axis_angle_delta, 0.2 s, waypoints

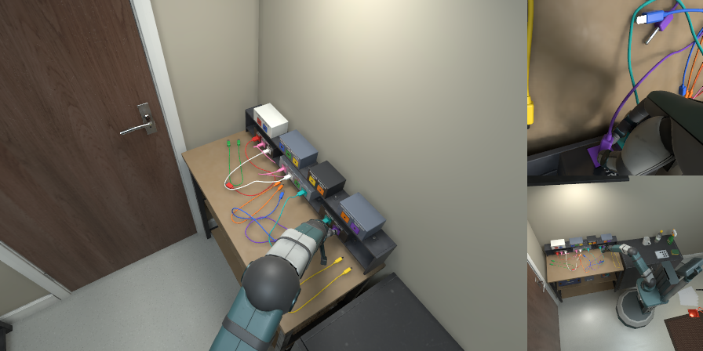R 369 -642 67, -18 -86 -47, 76 18 -62, 4, tips 17 36 123, 16 64 126, 6 45 63. Base. Camera 61 -142 977, 54 -35 -76, -52 -86 3

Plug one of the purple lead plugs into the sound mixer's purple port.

position: 0.2 0.7 0.5; rotation: 0.17 0.04 0.99 0.3; gripper: 1.3; thumb: -0.1 -0.8 0.1; index: 0.0 0.4 -0.1; middle: 0.0 -0.1 0.4
base: 0.0 0.0 0.0
